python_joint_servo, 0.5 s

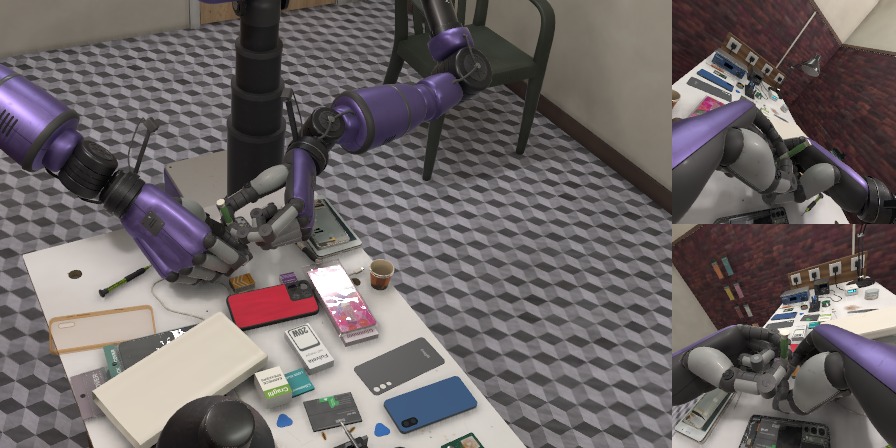R joints 81 75 -107 110 136 -7 0, 703 -352 40, 0 78 -63, 100 0 0, 0, tips 29 71 195, 32 93 198, 12 77 118, -17 72 106, -37 70 96. L joints 55 4 -81 89 -11 -35 144, 705 -388 109, 3 -96 -27, -100 -3 0, 0, tips 29 -64 195, 31 -97 198, 12 -79 110, -18 -76 98, -39 -73 89. Torso joints 398. Camera 1810 -852 1126, -65 42 -64, 48 87 8
right.servo_j([1.414, 1.309, -1.860, 1.913, 2.375, -0.127, -0.004])
right.gripper.move(0.000)
right.move_thumb(0.029, 0.071, 0.195)
right.move_index(0.032, 0.093, 0.198)
right.move_middle(0.012, 0.077, 0.118)
right.move_ring(-0.017, 0.072, 0.106)
right.move_little(-0.037, 0.070, 0.096)
left.servo_j([0.960, 0.068, -1.412, 1.561, -0.192, -0.604, 2.507])
left.gripper.move(0.000)
left.move_thumb(0.029, -0.064, 0.195)
left.move_index(0.031, -0.097, 0.198)
left.move_middle(0.012, -0.079, 0.110)
left.move_ring(-0.018, -0.076, 0.098)
left.move_little(-0.039, -0.073, 0.089)
torso.move(0.398)

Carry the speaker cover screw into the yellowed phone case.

right.move_thumb(0.029, 0.073, 0.194)
right.move_index(0.032, 0.091, 0.197)
right.move_middle(0.012, 0.077, 0.117)
right.move_ring(-0.017, 0.073, 0.105)
right.move_little(-0.037, 0.070, 0.095)
left.servo_j([0.968, 0.066, -1.411, 1.566, -0.179, -0.612, 2.501])
left.move_thumb(0.031, -0.074, 0.192)
left.move_index(0.033, -0.086, 0.193)
left.move_middle(0.012, -0.078, 0.110)
left.move_ring(-0.017, -0.076, 0.098)
